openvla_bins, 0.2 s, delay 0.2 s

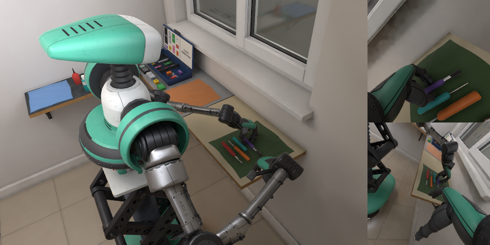R 281 207 1019, 12 75 65, -20 -62 75, 96, tips 15 -12 123, 23 105 124, 6 106 125, -10 40 66, -21 39 60. L 289 82 1311, 10 75 65, -88 37 -30, 23, tips 15 -28 124, 25 -66 125, 7 -66 125, -9 -40 63, -22 -40 57. Base. Camera 956, -10 -76 -65

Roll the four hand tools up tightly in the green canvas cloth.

119 120 158 126 118 120 201 128 133 128 129 123 128 128 122 128 128 128 128 128 128 128 120 126 126 131 148 146 73 128 129 128 128 127 128 128 127 128 128 128 129 128 128 128 128 128 128
